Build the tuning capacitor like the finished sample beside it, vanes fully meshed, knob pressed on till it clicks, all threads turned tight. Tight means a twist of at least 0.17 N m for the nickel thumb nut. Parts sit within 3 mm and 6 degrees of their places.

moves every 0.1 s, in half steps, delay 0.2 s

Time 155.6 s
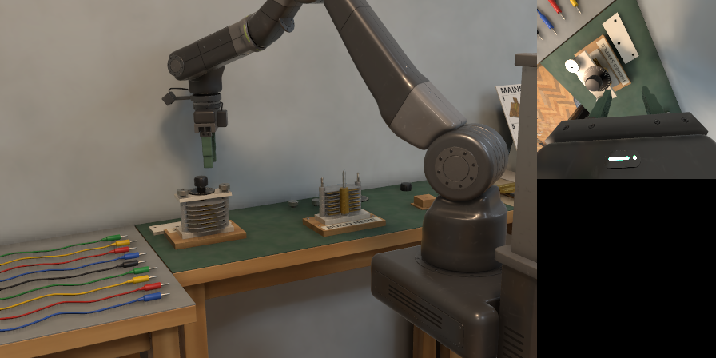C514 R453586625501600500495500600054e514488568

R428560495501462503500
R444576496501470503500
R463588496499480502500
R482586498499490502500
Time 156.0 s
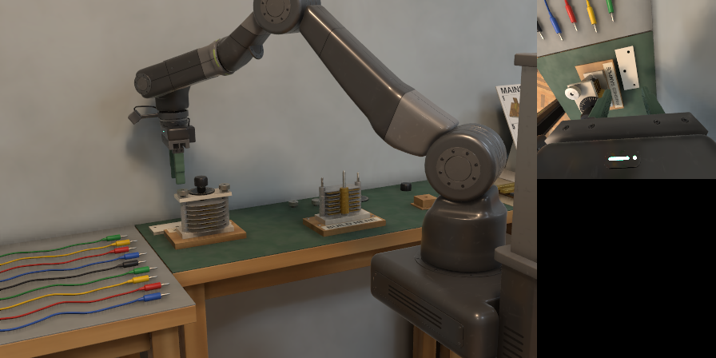C514 R437599624501600500466500594054e502502570

R494570500
R500544500
R503518499
hold
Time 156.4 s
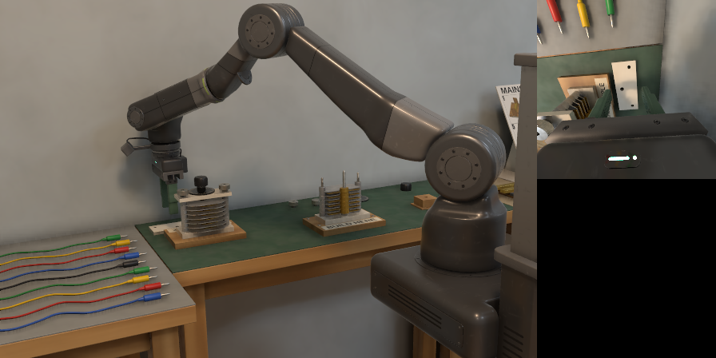C514 R434615624500600500462500592054e496510572

hold
hold
R503498499500498500500
R503500499
R506510502
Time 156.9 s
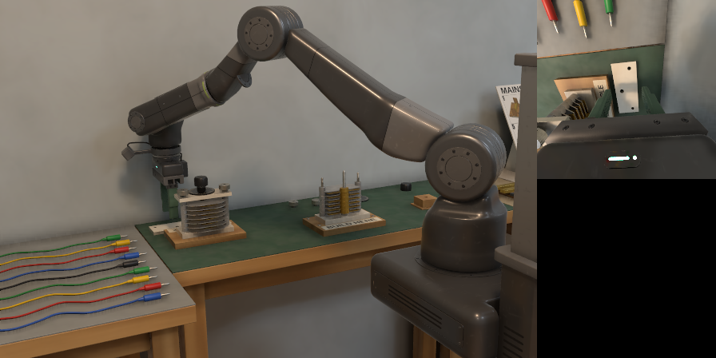C514 R434615624500600500462500592054e496510572

R507520504500498500500
R506520502
R502512501
R503504499
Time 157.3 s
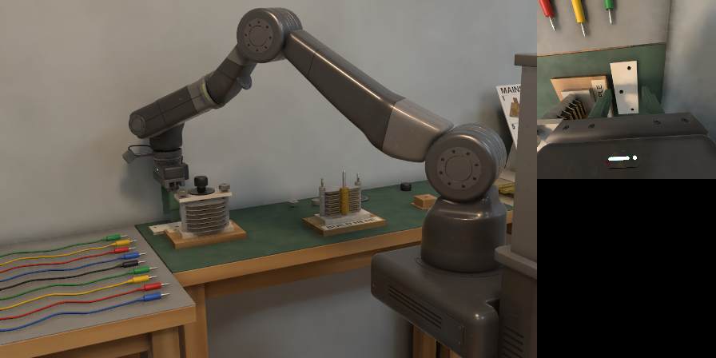C514 R434618625501600500460500592054e495512573

hold
hold
hold
hold
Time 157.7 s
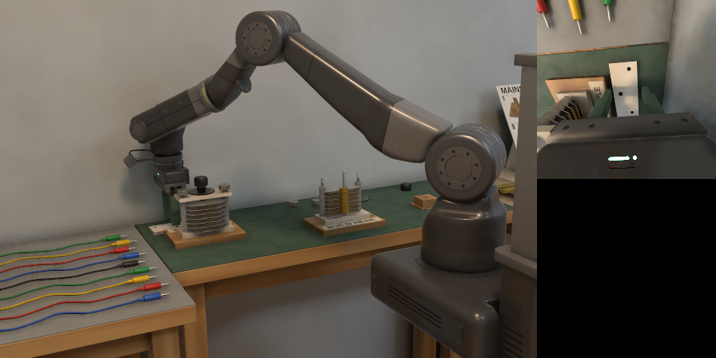C514 R434619625500600500460500592054e495513573

hold
R504496499
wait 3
R501502498
R501506498502500501500
R501510498
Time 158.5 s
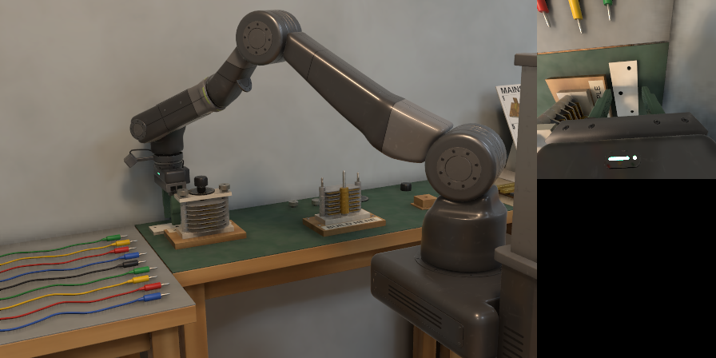C514 R435619625500600500460500592054e495513573

R503512499
R503514499
R503512499
R503506499
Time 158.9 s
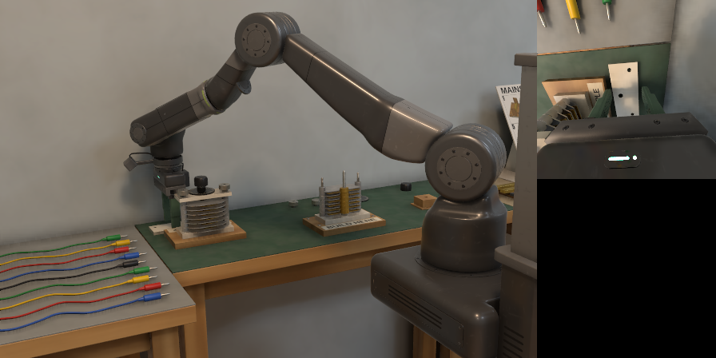C514 R434622625500600501460500592054e495514573

hold
R503498499500500500460
R503498499500500500460
R503496499500500500460
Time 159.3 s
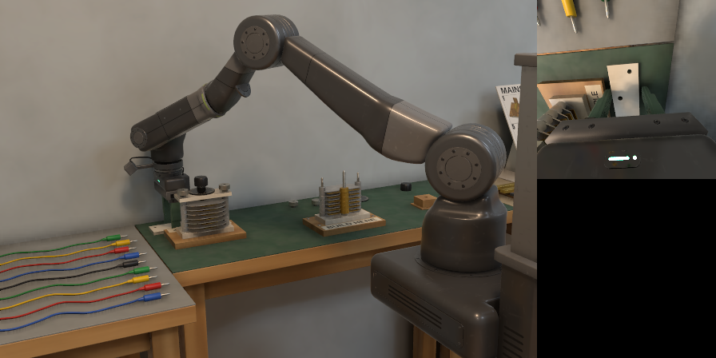C514 R434623625500600501460500592054e494515574

R502496501500500500460
R502496501500500500490
R503498499500500500490
R503498499500500500490
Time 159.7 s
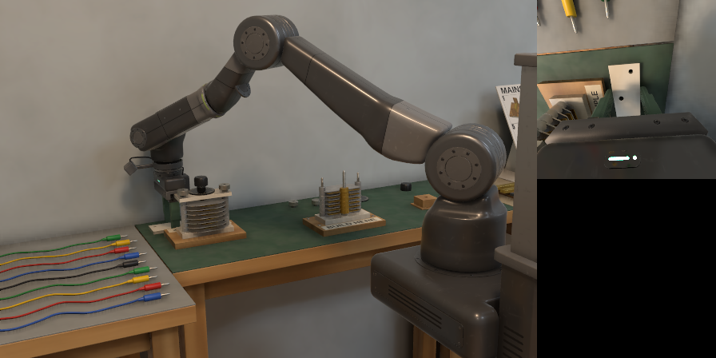C514 R434623625501600500460500592047e494515574

hold
hold
R503496499
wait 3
R503472499
R503442499
R503414499
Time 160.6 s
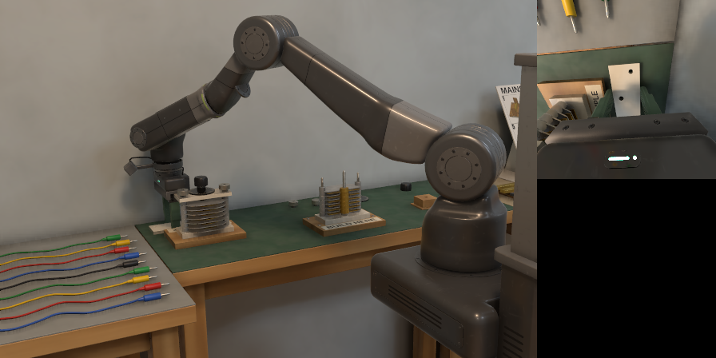C514 R434620625501600500460500592047e495514573

R504402499
R510396501
R520398504
R541408509
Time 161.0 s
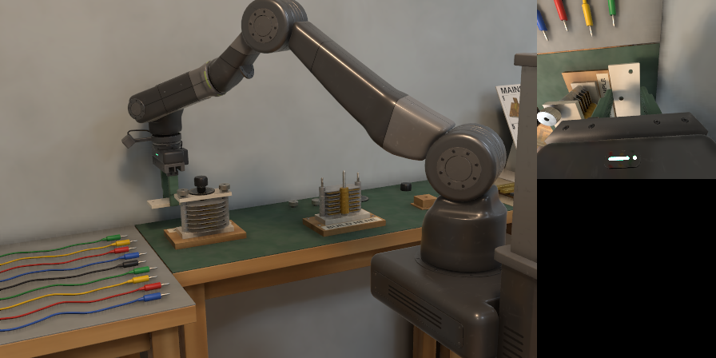C514 R436600625500600501460500592047e500504571

R564422517
R583450521
R596474523
R602490521
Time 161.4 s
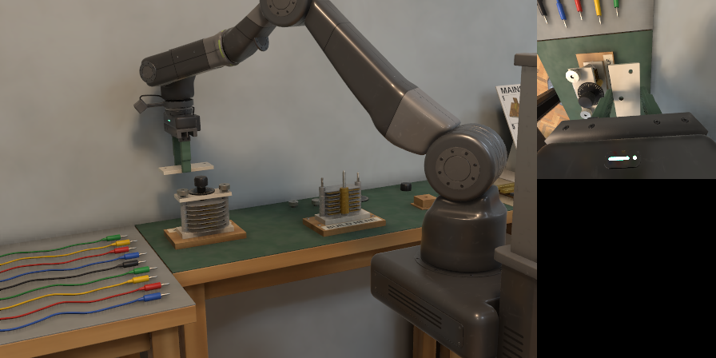C514 R447586628500600500460500592047e510492570

R604494516
R605498508
R605498501
R607496496
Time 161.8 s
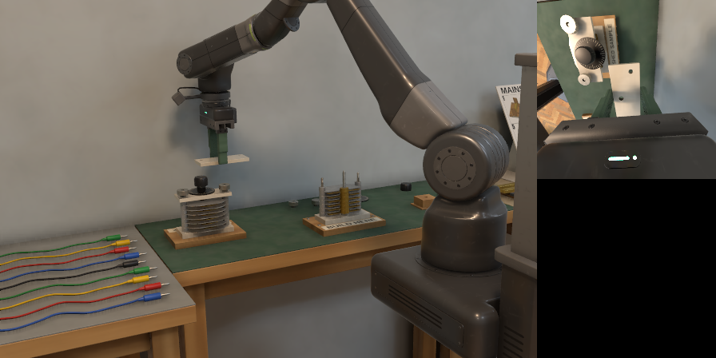C514 R471586632500600500460500592047e523483570

R606496491
R606498485
R605498482
R605496482
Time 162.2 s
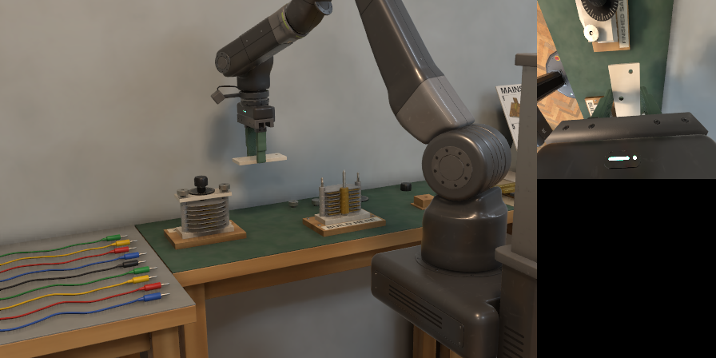C514 R491585630500600500460500592047e535474568

R603496482
R603498482
R603498482
R599498482
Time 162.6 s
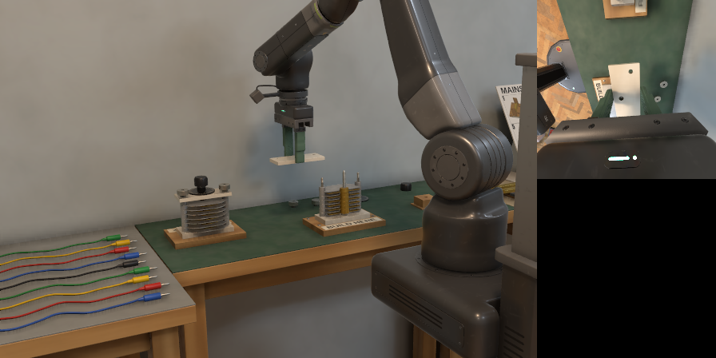C514 R513585626500600500460500592047e547468563

R590500484
R565510488501498498500
R539518492
R516514497
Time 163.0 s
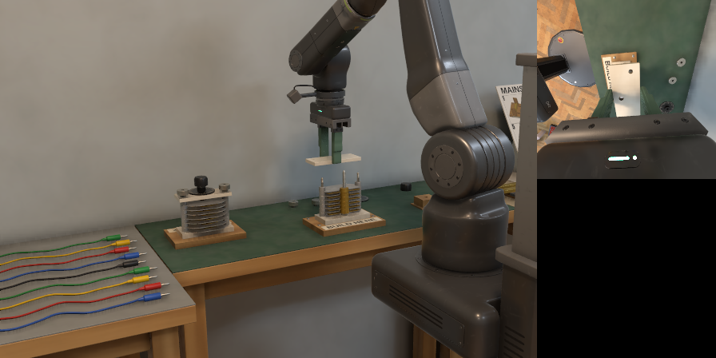C514 R532587623501600501459500591047e556465560

hold
hold
R501498498
hold
hold
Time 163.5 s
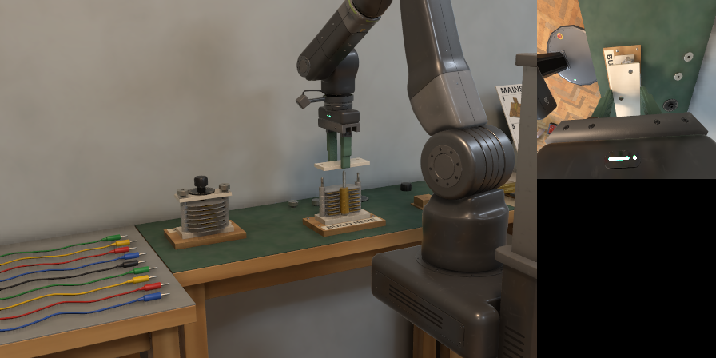C514 R533588623501600501459500591047e556465561

hold
hold
R501500498
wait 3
R501504498
R503510499
R503514499
R501514498
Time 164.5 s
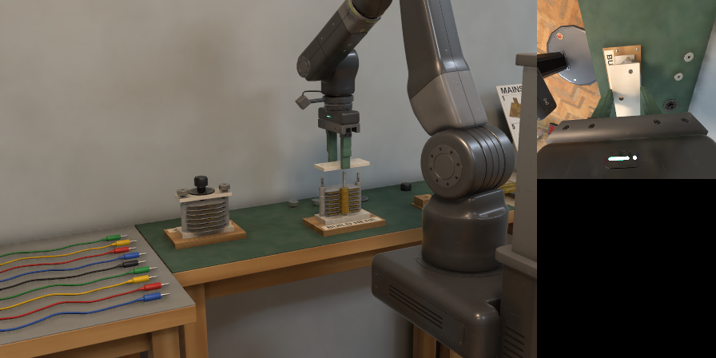C514 R533589623501600501459500591047e555465562

R501512498
R501508496
R503508497
R503510499
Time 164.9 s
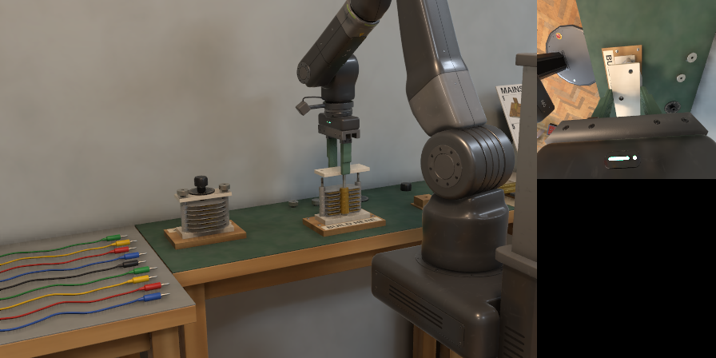C514 R533593623501600501459500591047e554466563

R501512498
R501510498
R501510498
hold
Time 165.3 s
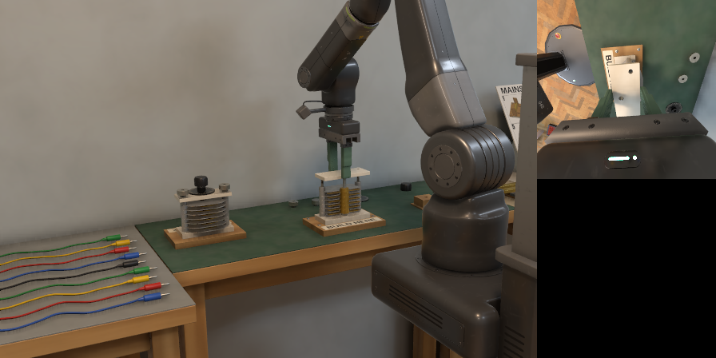C514 R533594623501600501459500591047e553467564

hold
R501500498
R501488498
R500478500
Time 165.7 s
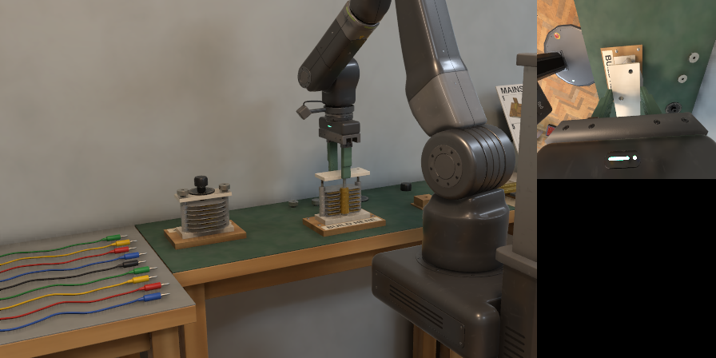C514 R533594623501600501459500591047e554467564

R500474500
R501478498
R501482498
R500488500
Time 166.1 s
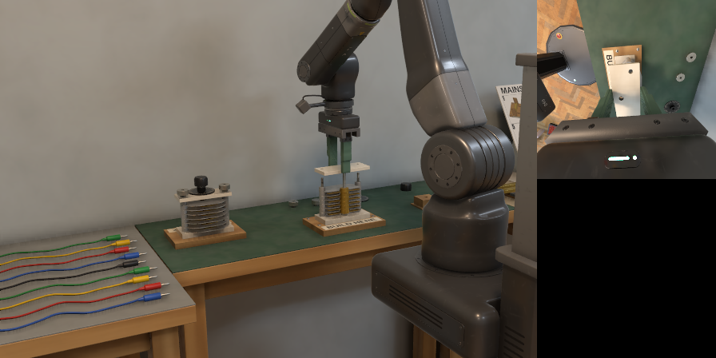C514 R533590623501600501459500591047e555465562

hold
R503496499
hold
R501498498
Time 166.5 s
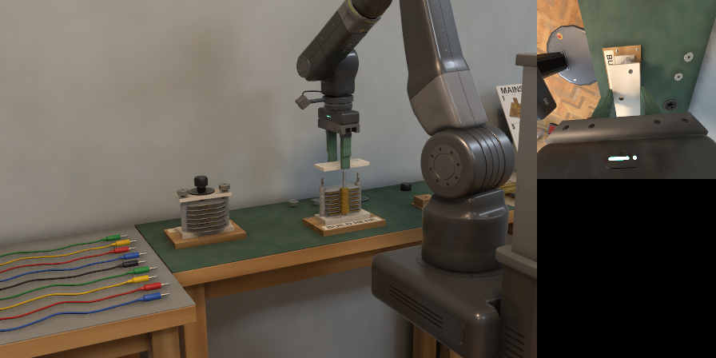C514 R533588623501600501459500591047e556465561

hold
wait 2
R503504499
R503510499500502500500
R501514498
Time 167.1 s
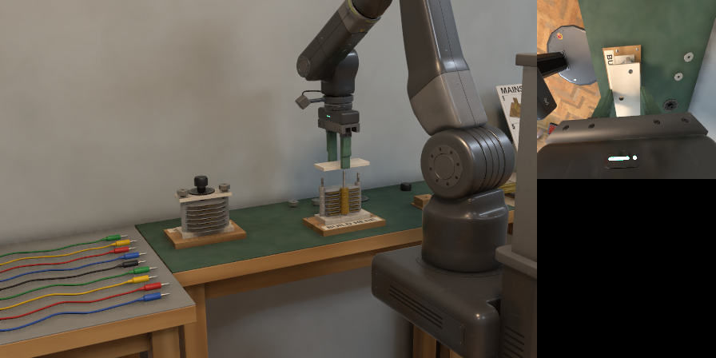C514 R533588623501600501459500591047e556465561

R501514498
R501512496
R503510497
R503510497
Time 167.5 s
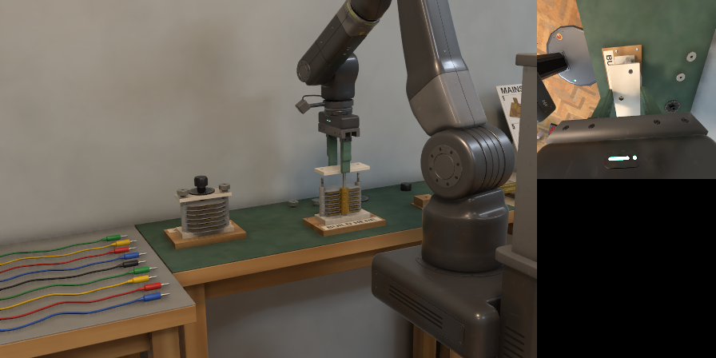C514 R533592623501600500460500592047e554466563

R501510498
R501510498
R501510498
R503510499
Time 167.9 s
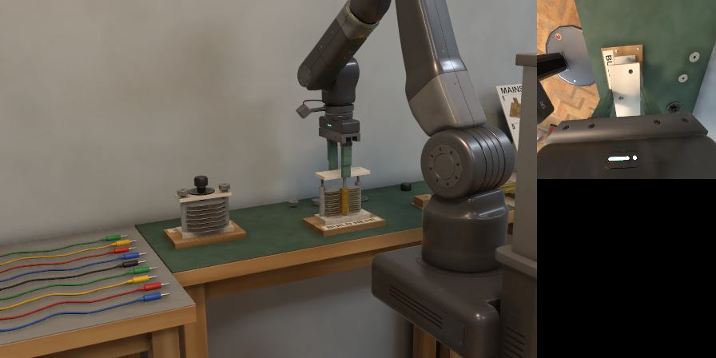C514 R533594623501600500460500592047e553467564

hold
hold
R501500498
R501490498
R500478500
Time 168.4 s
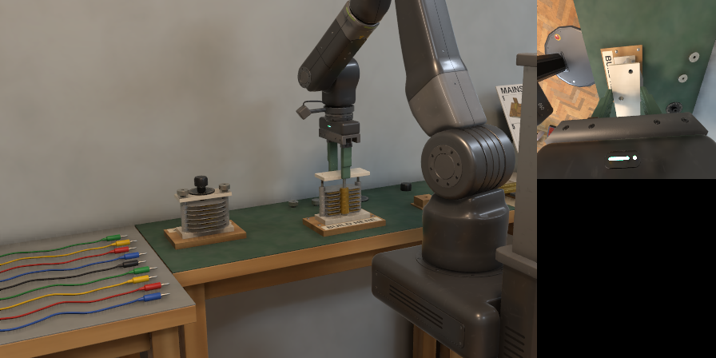C514 R533594623501600501460499592047e554467564

R502472501
R503478499
R500484500
R500488500
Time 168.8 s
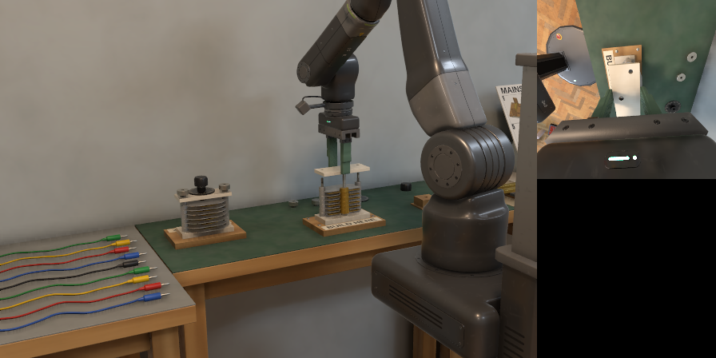C514 R533590623501600500460500592047e555465562

R501492498
hold
hold
hold
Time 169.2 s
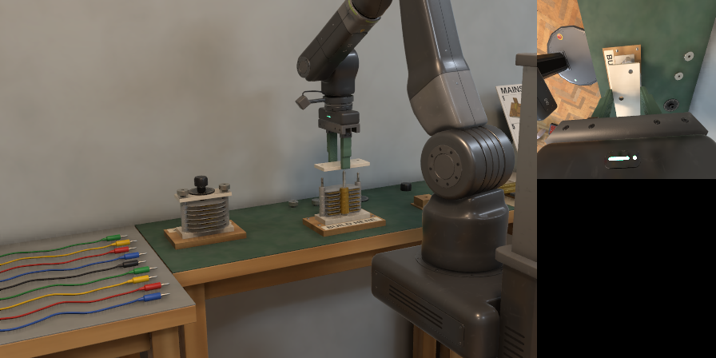C514 R533588623501600500460500592047e556465561

R500504500
R500510500
R502514501
R503514499
R501512498
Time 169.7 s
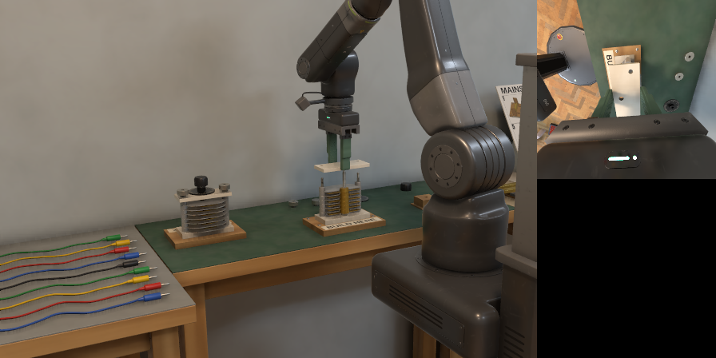C514 R533591623501600500460500592047e555466562

R501510496
R501510496
R503510499
R501510498
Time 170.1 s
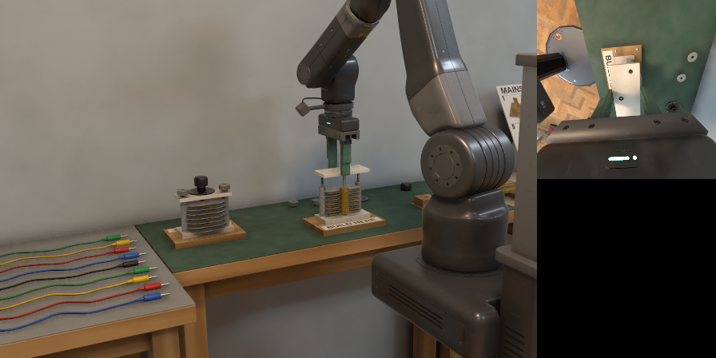C514 R533593623501600500460500592047e554466564

R501510498
R501510498
hold
hold
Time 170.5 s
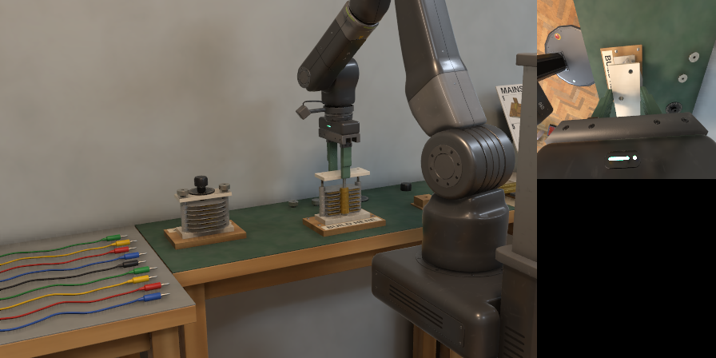C514 R533594623501600501460499592047e553467564

R501500498
R501490498
R500480500
R500474500
R501478498
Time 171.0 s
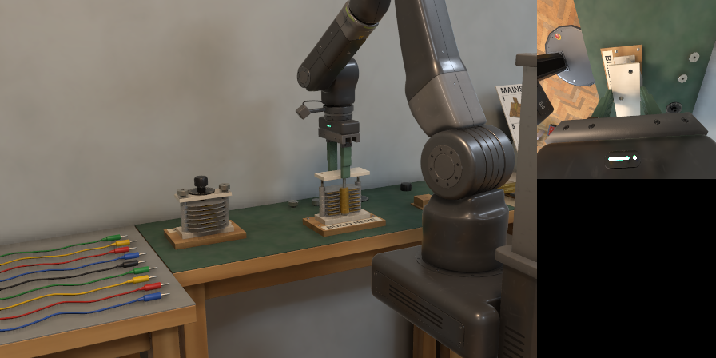C514 R533593623501600500460500592047e554466563

R500482500
R502488501
R503492499
hold
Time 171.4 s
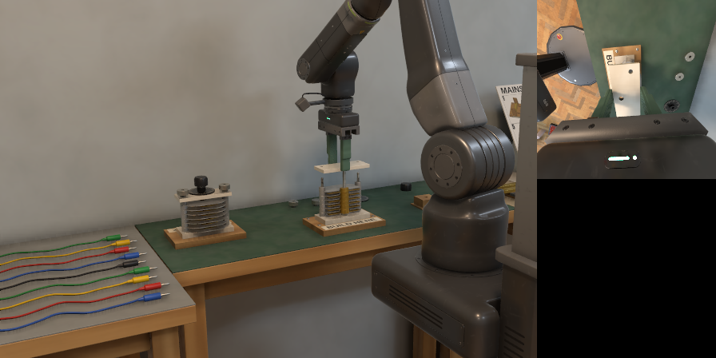C514 R533589623501600501460500592047e556465561

hold
hold
R501500496
R502504494
R501508496
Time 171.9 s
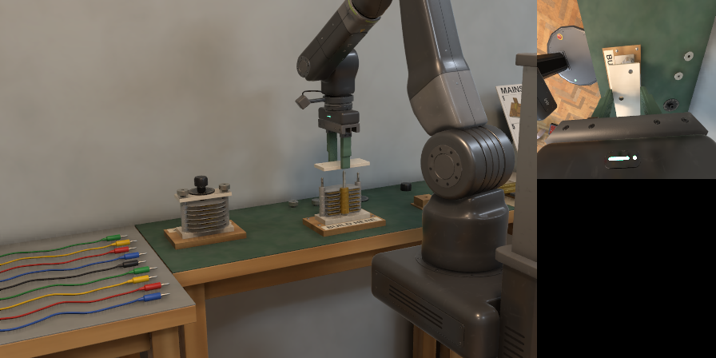C514 R533589623501600500460500592047e556465561

R501514498
R503516499
R503514497
R501512496
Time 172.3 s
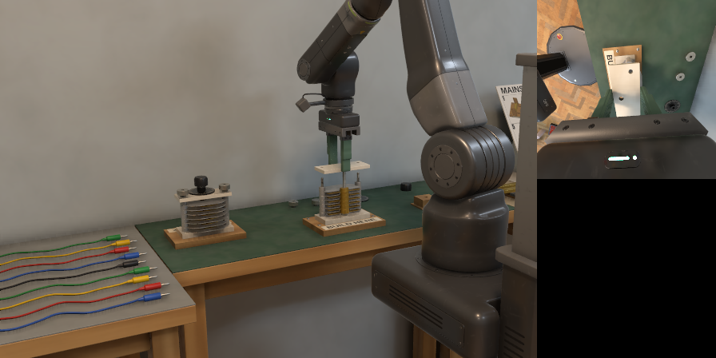C514 R533591623501600500460500592047e555466563

R501512496
R501512498
R503512499
R503508499
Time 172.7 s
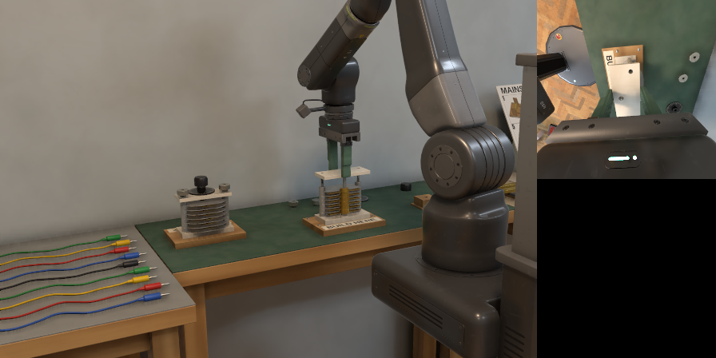C514 R533594623501600500460500592047e553467564

hold
R501498498
hold
R501500498
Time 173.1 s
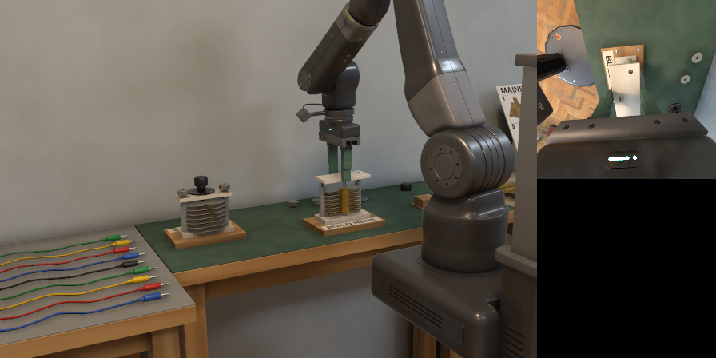C514 R533596623501600500460500592047e553467565

R500506500
R500514500
R500516500
R503514499
hold
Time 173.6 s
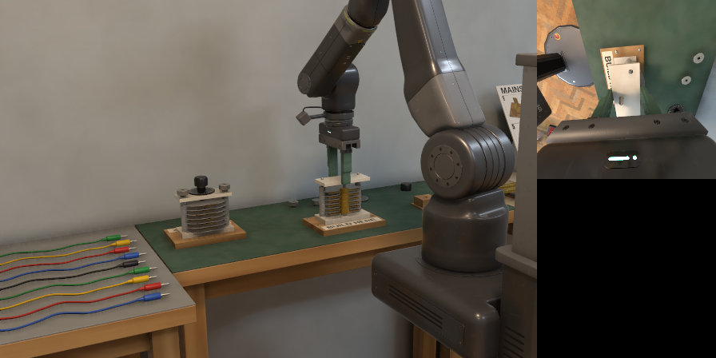C514 R533599623501600500460500592047e552468567

hold
R501498498
hold
R501500498499500502515
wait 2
